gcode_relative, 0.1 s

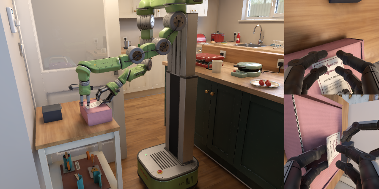R 548 45 913, 83 2 -55, 55 2 83, 15, tips 19 -15 146, 18 16 146, -18 16 146, -18 -14 145. L 643 48 914, 2 -36 -93, -18 -92 35, 16, tips 19 16 147, 18 -16 146, -18 -16 147, -18 16 146. Base. Camera 836 1347 1394, -39 -86 -33, -91 42 -3

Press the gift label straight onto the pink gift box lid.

T1 G91 G1 X-0.4 Y-0.1 Z-0.3 A-0.1 B-0.2 C0.0 S57.1
T1 M100 (thumb) 0.0 -9.9 -1.4
T1 M100 (index) 0.0 6.1 -0.3
T1 M100 (middle) 0.0 5.5 0.0
T1 M100 (ring) 0.0 -9.8 -1.1
T2 G91 G1 X0.1 Y-0.4 Z-4.4 A0.0 B0.0 C0.0 S16.7
